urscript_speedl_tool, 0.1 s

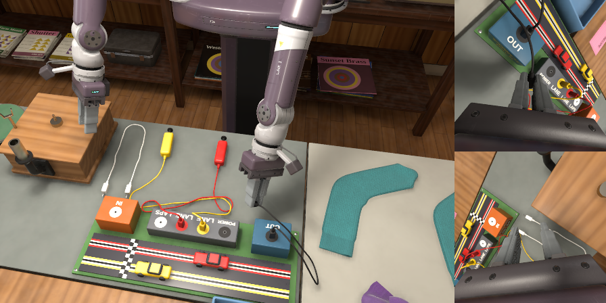R -347 682 641, -20 92 -34, -56 18 81, 37. L 62 783 483, -19 87 -46, -85 -37 -36, 13. Base. Camera 891, 0 78 63, 100 0 0

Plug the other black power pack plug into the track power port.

speedl(in_tool([-0.002, 0.002, -0.002, 0.00, 0.00, 0.00]), a=5) # right
rq_move(155) # right
speedl(in_tool([0.011, 0.117, 0.020, -0.11, 1.09, 0.91]), a=5) # left
rq_move(255) # left
set_base([0.000, 0.000, 0.00])
